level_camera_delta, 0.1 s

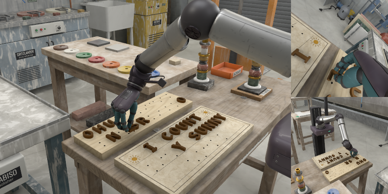R -61 530 875, 0 100 0, -67 0 -74, 4, tips 15 38 124, 24 56 126, 6 56 125, -10 40 58, -21 40 53. Base. Camera 601, 0 43 90, 100 -1 0

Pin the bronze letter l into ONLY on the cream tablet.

R547498461500500500496t501511496i499495498m500495498r500501499l500500500 B500500500
